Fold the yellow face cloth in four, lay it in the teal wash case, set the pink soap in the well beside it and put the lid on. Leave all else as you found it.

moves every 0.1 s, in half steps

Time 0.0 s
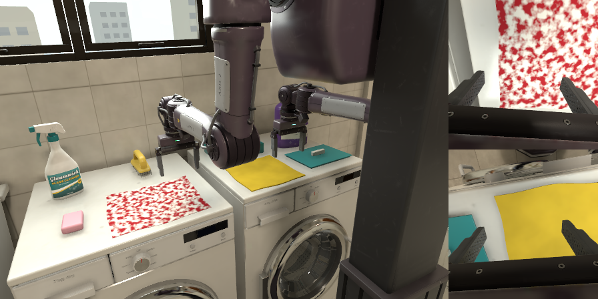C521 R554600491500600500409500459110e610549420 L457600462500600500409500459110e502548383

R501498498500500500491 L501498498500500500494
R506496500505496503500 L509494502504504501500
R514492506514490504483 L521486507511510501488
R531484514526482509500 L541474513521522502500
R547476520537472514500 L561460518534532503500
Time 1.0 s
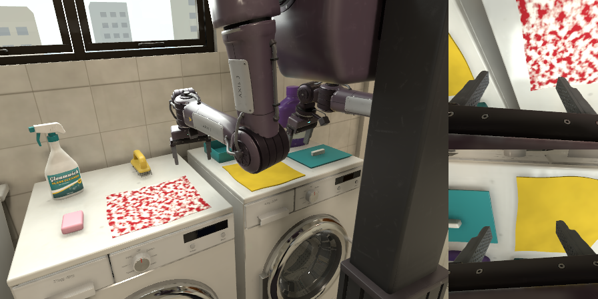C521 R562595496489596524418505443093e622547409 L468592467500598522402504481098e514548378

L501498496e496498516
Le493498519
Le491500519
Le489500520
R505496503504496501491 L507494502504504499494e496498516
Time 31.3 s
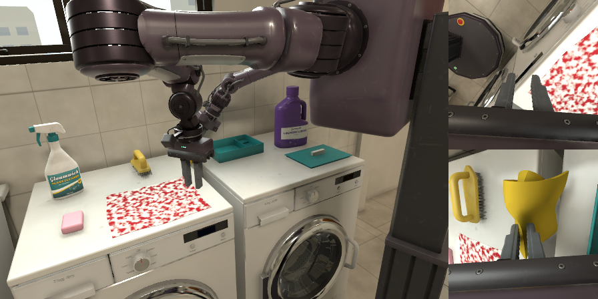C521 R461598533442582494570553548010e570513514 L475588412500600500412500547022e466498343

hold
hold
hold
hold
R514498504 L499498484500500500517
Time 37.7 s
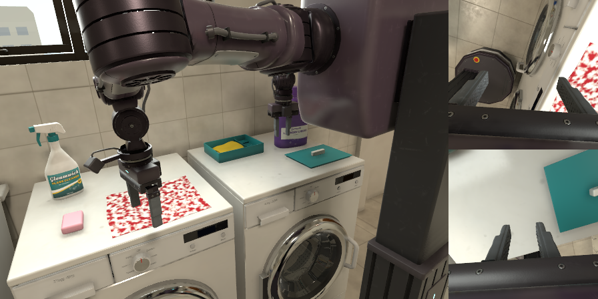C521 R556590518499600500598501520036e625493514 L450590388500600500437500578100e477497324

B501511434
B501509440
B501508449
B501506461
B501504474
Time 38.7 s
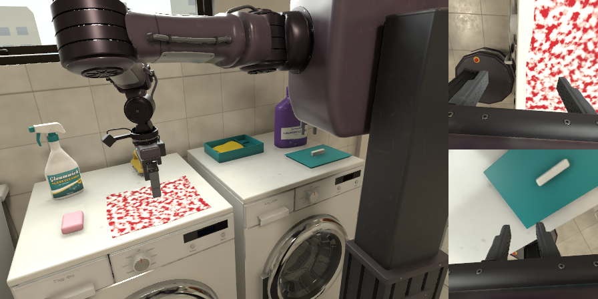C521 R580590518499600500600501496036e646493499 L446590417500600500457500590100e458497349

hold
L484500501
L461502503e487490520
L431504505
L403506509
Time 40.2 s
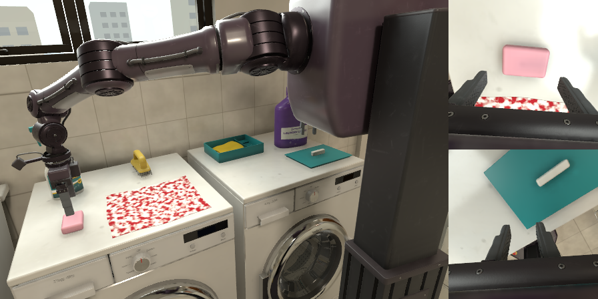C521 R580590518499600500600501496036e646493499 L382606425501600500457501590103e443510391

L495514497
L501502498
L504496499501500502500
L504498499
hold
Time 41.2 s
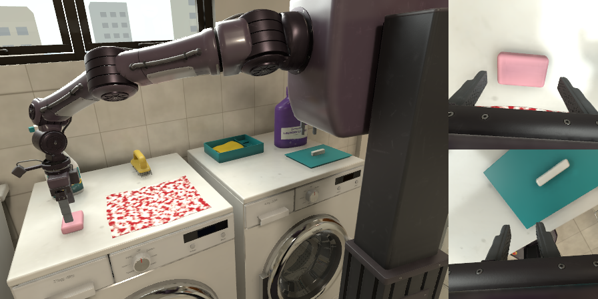C521 R580590518499600500600501496036e646493499 L381612424500600500457500590103e443513395

L503532497
L503532497e504516528
L503524497
L504512499
L505504496
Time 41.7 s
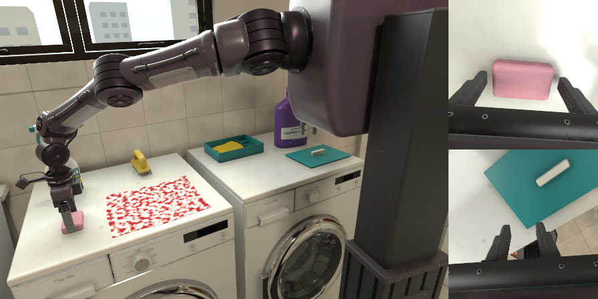C521 R580590518499600500600501496036e646493499 L381620424500600500457500590103e444517399

hold
hold
L504498499500500500474
hold
hold
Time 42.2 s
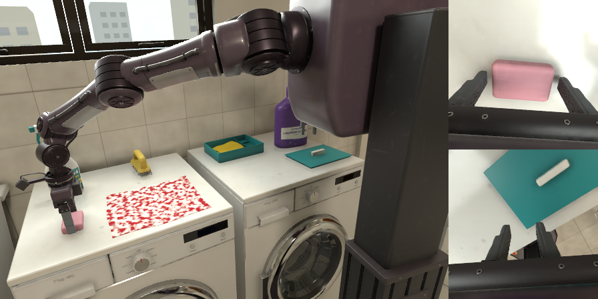C521 R580590518499600500600501496036e646493499 L381620424500600500457500590102e444517400

hold
hold
hold
hold
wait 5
L508494498
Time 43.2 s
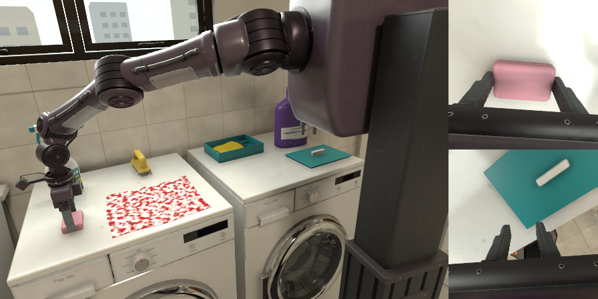C521 R580590518499600500600501496036e646493499 L381620424500600500457500590083e444517400

hold
hold
hold
L505484496
L505468496
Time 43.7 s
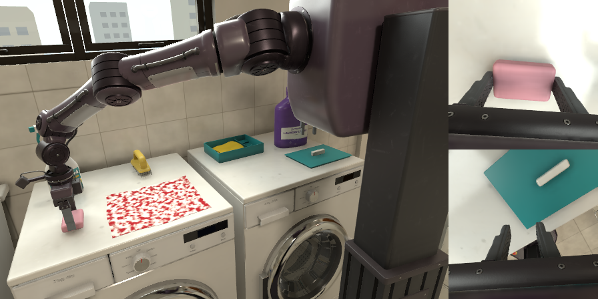C521 R580590518499600500600501496036e646493499 L381618424500600500457500590083e443516398

L503442497
L506422498
L508412500500502500500
L511414501500506500500
L520430511500518500500
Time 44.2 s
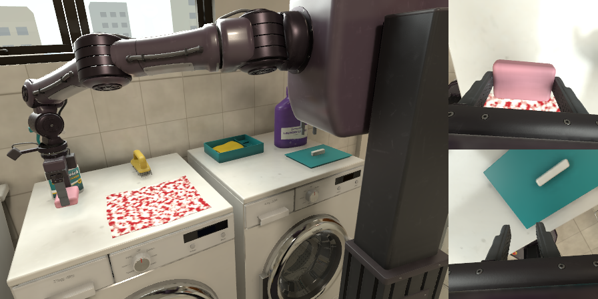C521 R580590518499600500600501496036e646493499 L382597425500600500461500592083e442506388

L531450522500530500500
L545472533500544500500
L555490538500558500500
L560496543500562500500
L562496542500562500500
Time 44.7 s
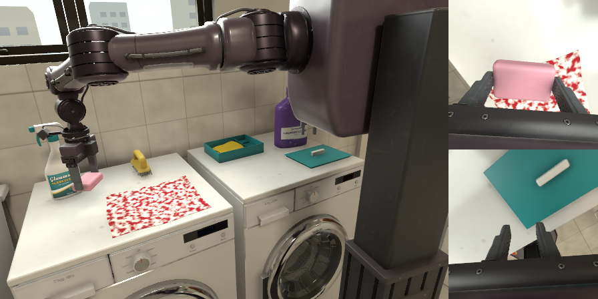C521 R580590518499600500600501496036e646493499 L395592435499600500510500599083e443504382

L562496542500562500500
L560496543500562500500
L561496545500564500500
L561496545499564498500
L558496550499562498500
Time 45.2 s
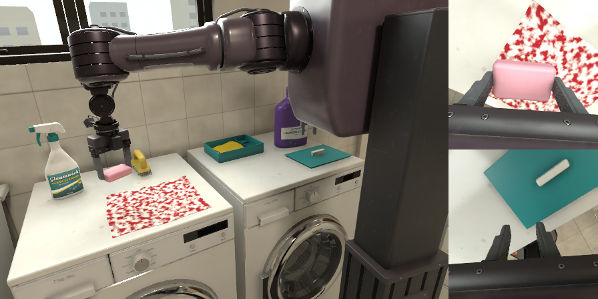C521 R580590518499600500600501496036e646493499 L411592448500600499566501575083e443504383

L554496557502562499500
L547496570502562499500
L543496577500562500500e496506572
L541496584500562500500e500504581
L538496589500562500500e507504588
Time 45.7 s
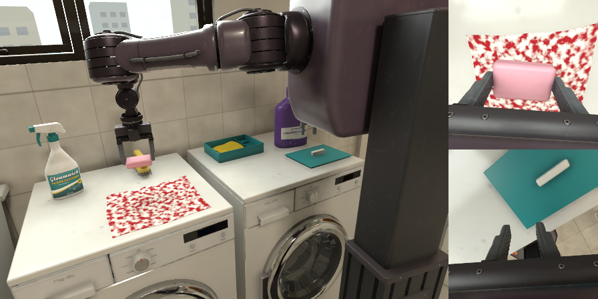C521 R580590518499600500600501496036e646493499 L423592470500600500597500523083e442506398

L539498586500564500500e510494593
L538496587502564501500e516480591
Re496496501 L538494587502562501500e525472595
L539496585500562500500e535470600
L534494582501560502500e540480595
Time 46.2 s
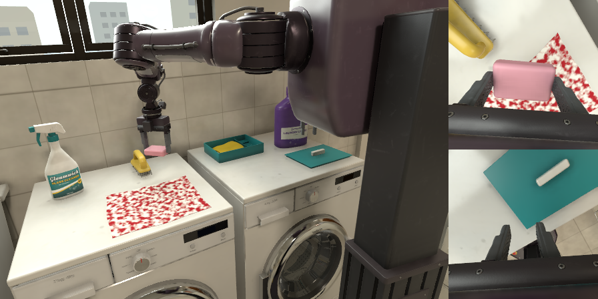C521 R580590518499600500600501496036e646492499 L433592494500600500593500462083e448500423

L532492576501554502500
L526496553500540500500
L518498532502524499500
L508498512502512499500
hold
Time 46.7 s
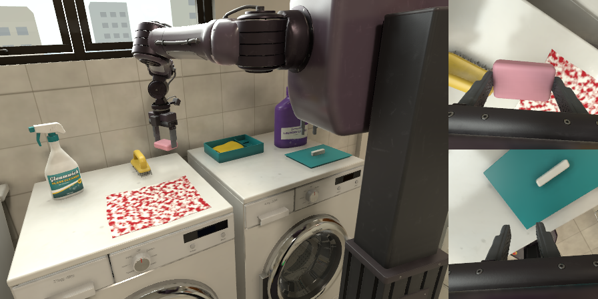C521 R580590518499600500600501496036e646492499 L438591506500600500579500438083e455499436

hold
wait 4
L503498497
hold
hold
hold
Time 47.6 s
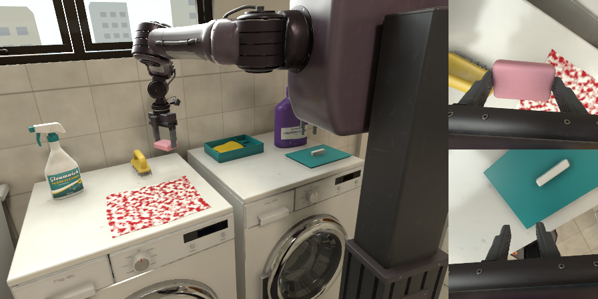C521 R580590518499600500600501496036e646492499 L438591506500600500579500439083e455499436

B501498496
B503494485
B505488470
L509496502499500502500 B508482455
L511494501 B510477444
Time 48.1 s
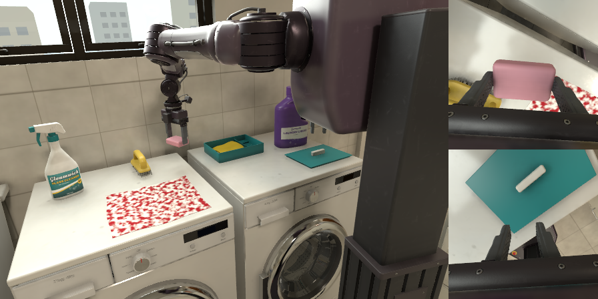C521 R594590520500600501599500487036e659492496 L451592520500600500574500432083e463499451

B511474436
B511472432
B511473433
B510475438
B509478446
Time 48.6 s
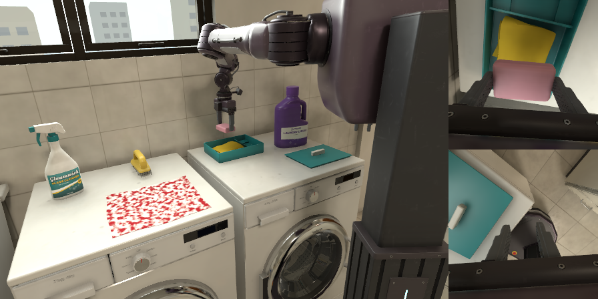C521 R639590522499600500593501463036e695492481 L501591557499600500554500416083e494499486

B507483457
B505489471
B502495487
hold
hold
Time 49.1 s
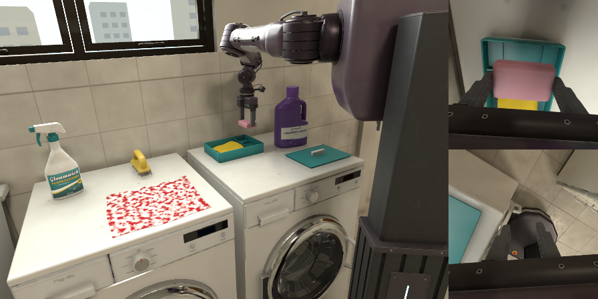C521 R656590519499600501589501454036e707492473 L521591567499600500546500411083e507499497

hold
hold
hold
hold
hold
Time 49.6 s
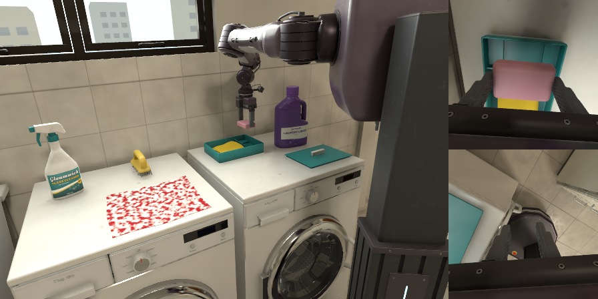C521 R655590519499600500589501454036e707492473 L521591567500600500546500411083e507499497

hold
L501510498
L504526499
L506544498
L506556500502502499500
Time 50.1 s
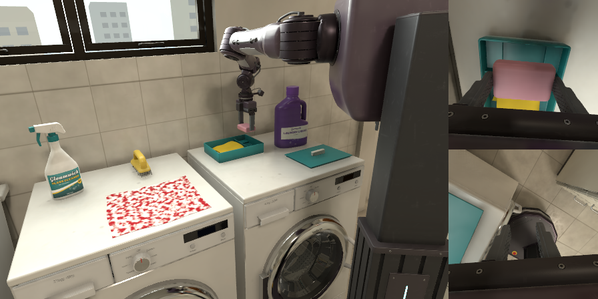C521 R655590519500600501589501454036e707492474 L521597568500600500546500411083e509502498

L504558501
L504552499
L501544496500500500500
L501536496
L501528496
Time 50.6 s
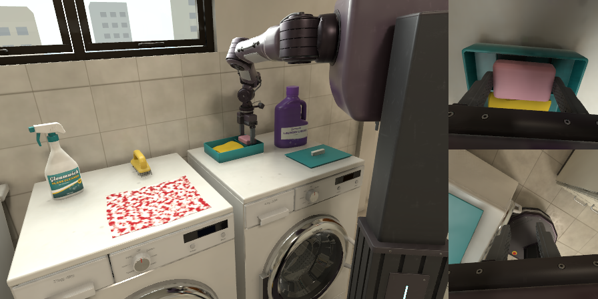C521 R655590519500600501589501454036e707492473 L522611568500600500546500411084e514510500

L501528496500500500504
L500532494
L496526495502500499504
L494518493501500498504
hold
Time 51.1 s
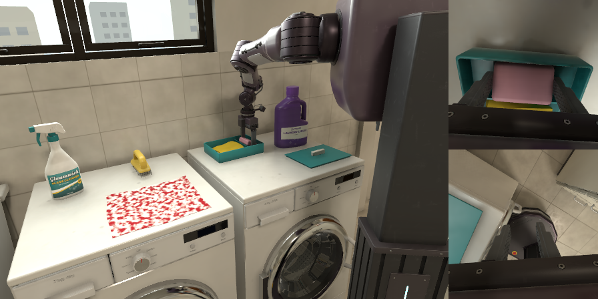C521 R655590519499600501589501454036e707492474 L523615569500600500545500411083e517512501

hold
hold
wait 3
L494508493
L496506493
L498502494
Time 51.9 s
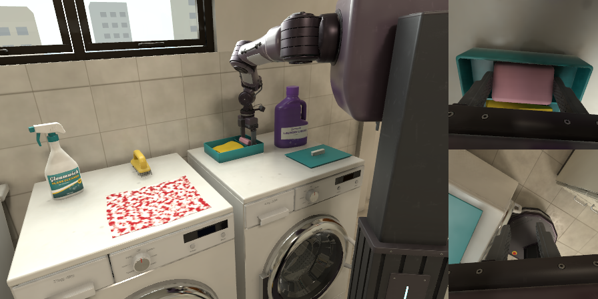C521 R655590519499600501589501454036e707492474 L523615569500600500546500411083e516512501

L500498494502498499500
L502496493504498493500
L503496495507500488500
L501496496508500483500
L503498495510500483500
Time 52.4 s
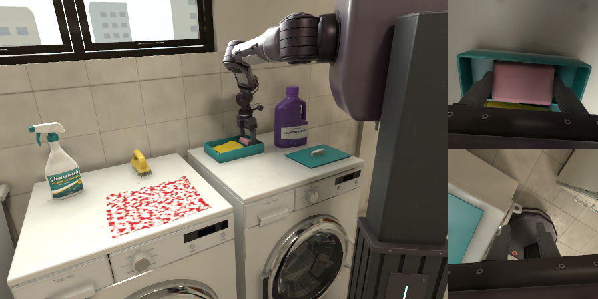C521 R655590519500600501589501455036e707492474 L523615569509600504546500411083e510512498

L503500497510500483500
L501502498508500485500
L501502498506500486500
L501502498507500488500
L501500498505500490500
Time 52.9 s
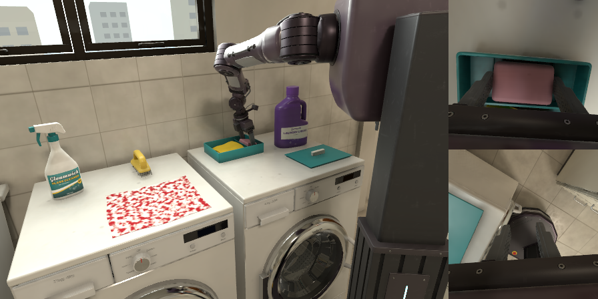C521 R655590519500600501589501454036e707492473 L523616569523597512546500411083e502513493

L501498496504500493500
hold
hold
hold
L503498497
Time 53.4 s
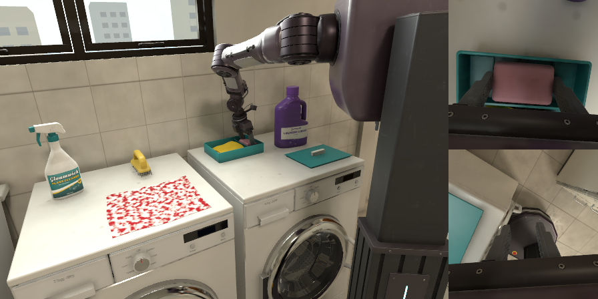C521 R655590519500600500589501454036e707492473 L523616569526596514546500411083e501514491

L503498497501500498500
L503498497503500495500
L503498497504500493500
hold
L503498497503500495511
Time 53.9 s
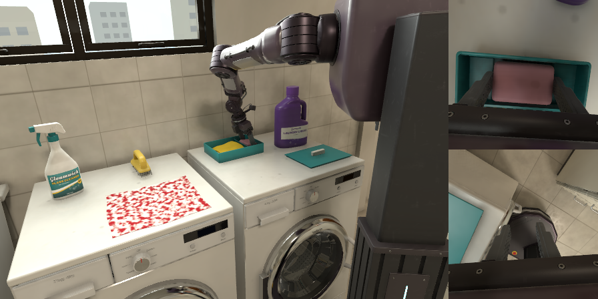C521 R655590519500600501589501454036e707492474 L523617569530594516546500411083e499515490

L503498497501500498500
hold
L501496498
hold
hold
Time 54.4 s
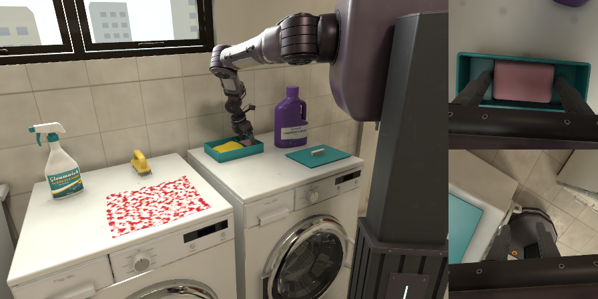C521 R655590519500600501589501454036e707492474 L523616569531594516546500411094e499515490

L501496496
L501482496497500505500
L499464496495500512484
L501444496491500519500
L500428494486500525466
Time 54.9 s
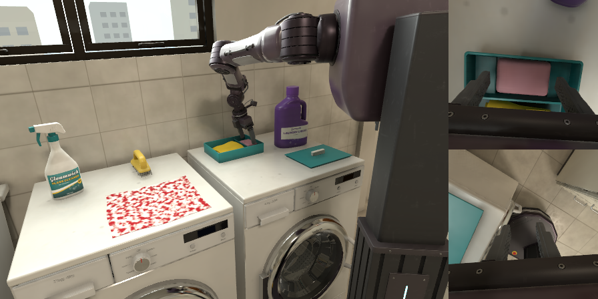C521 R655590519500600500589501454036e707492474 L523610569523597512546500411094e500510491

L501420498485500527500
L503424497486500529500
L505438496488500524500
L503456497490500517500
L501476498
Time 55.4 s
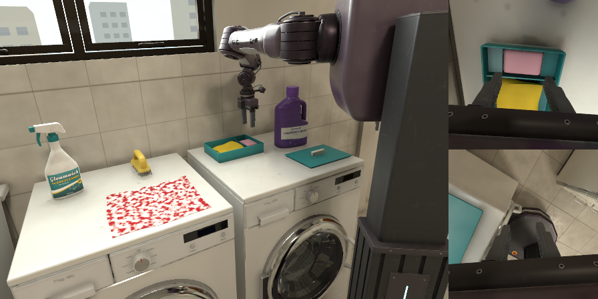C521 R655590519500600500589501454036e707492474 L523592569501600501546500411060e509500498

hold
hold
L501498496
L502498493500500500494
L503498482
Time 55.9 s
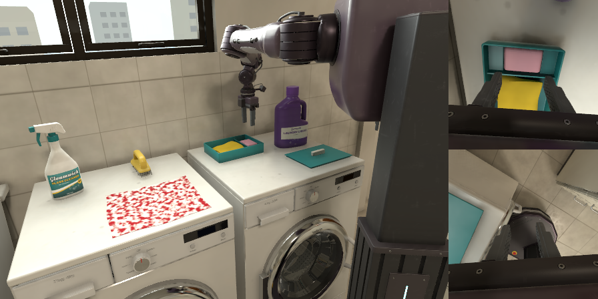C521 R655590519500600501589501454036e707492473 L523591568500600500546500411060e509500498

L508498469500500500489
L509498445e462490476
L512498419500500500496e445482462
L518498397e438488449
L524500387e441498446
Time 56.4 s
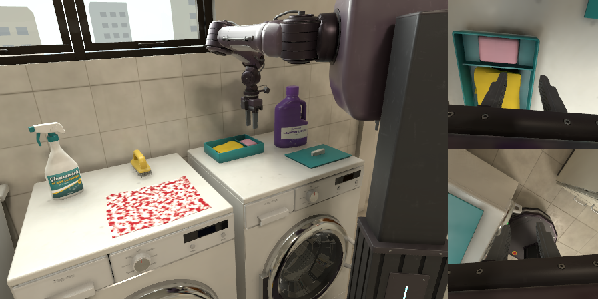C521 R655590519500600501589501454036e707492473 L526591551500600500546500411045e495496488

L534502394e462504461
L550502415
L570512440
L590516466498500501497
L607516488
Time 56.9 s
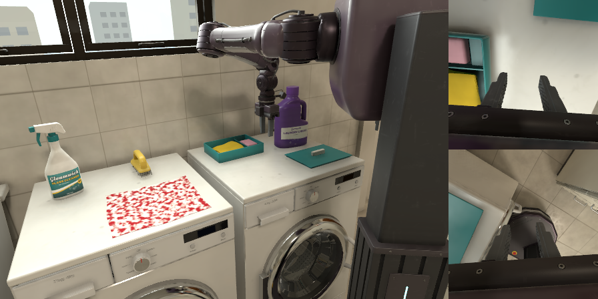C521 R655590519500600501589501454036e707492474 L542594531500600500546500411045e492498485

L616520500
Re495502504 L620520505502500499496e588510566
L620520505
L618518505
L616520506
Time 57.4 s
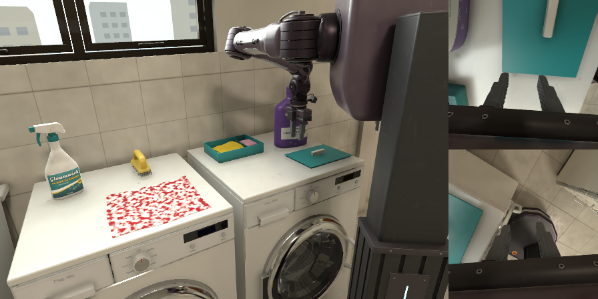C521 R655590519500600501589501454036e707492474 L576600533500600500546500411041e515502501

L602518506
L584514503
L558510500
L534504501
L515500500
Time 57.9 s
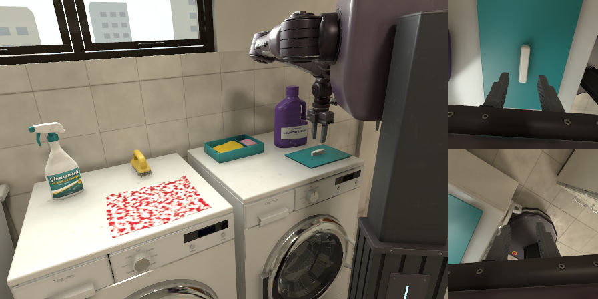C521 R655590519499600501589501454036e707492474 L596604534500600500546500411041e534506507

hold
hold
hold
hold
hold
L496500499
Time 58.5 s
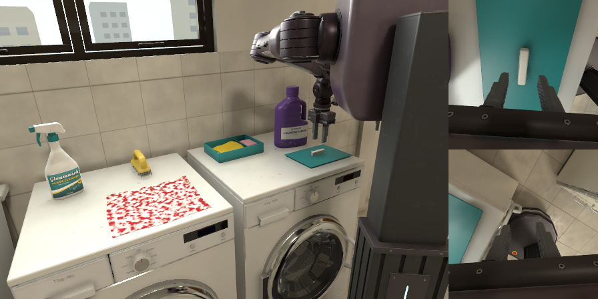C521 R655590519499600501589501454036e707492474 L597604534500600500546500411041e534506507

hold
L496498499
hold
hold
hold
L499508496
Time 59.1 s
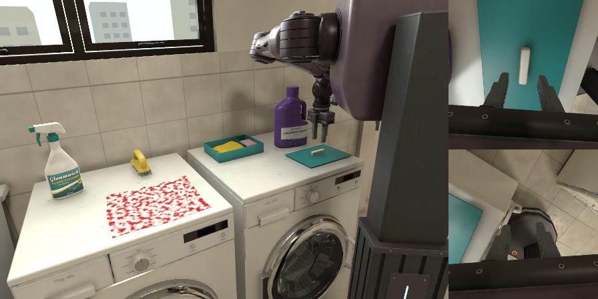C521 R655590519499600501589501454036e707492474 L596604535500600500546500411041e534506507

L499518496500498500500
L499530498
L499542498
L499548496
L499546498500500500500
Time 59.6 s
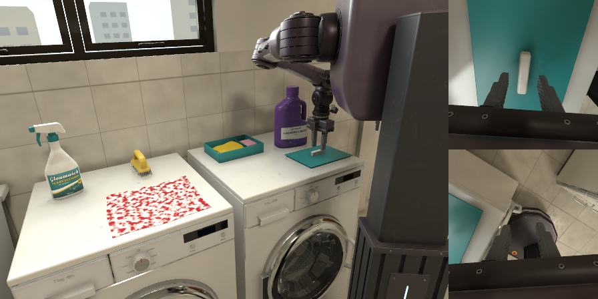C521 R655590519499600501589501454036e707492474 L596613534500600500547500412041e536511507

L499534498
L499520498
L497508497
hold
L499498498
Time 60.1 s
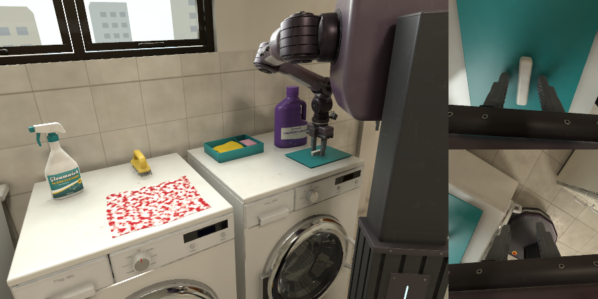C521 R655590519499600501589501454036e707492474 L596619534500600500547500412041e538514506

L499498498500500500460
hold
hold
hold
hold
hold
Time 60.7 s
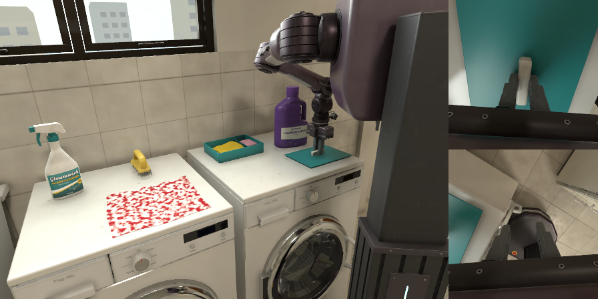C521 R655590519499600501589501454036e707492474 L596619534500600500547500412015e538514506

hold
hold
L499486498
L494470493
L477456479
L459450460
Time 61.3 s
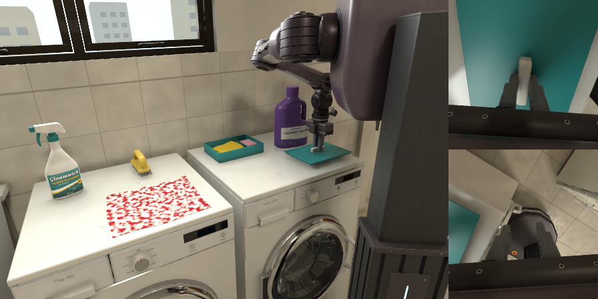C521 R655590519499600500589501454036e707492474 L595614533500600500547500412015e534511506

L434454438e418468484
L417462422e405472473
L411466413e400476462
L409466414
L409470429
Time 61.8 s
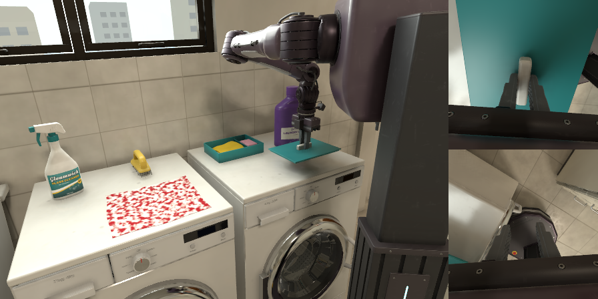C521 R655590519499600500589501454036e707492473 L573602512500600501547500412015e507504497

L407476452
L408484499
L408490543
L408496572
L408500587500500500500
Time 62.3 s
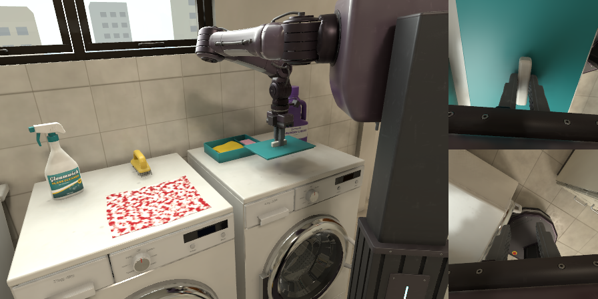C521 R655590519500600501589501454036e707492474 L547599516500600500547500412015e489501481

L408498591e491490490
L409496589
L409496589
L411498588
L411498588
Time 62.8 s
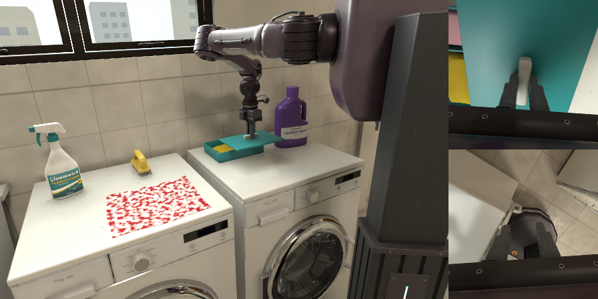C521 R655590519500600501589501454036e707492474 L521599542500600499547499412015e489500482

L416500583
L431506566499500502500
L450514544497500503500
L473516520496500501500
L492512502496500501500
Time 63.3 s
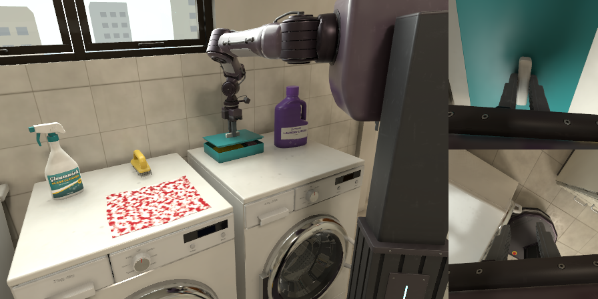C521 R655590519500600500589501454036e707492474 L503602558500600497547497412015e499503491

L500506494
hold
hold
hold
hold
hold
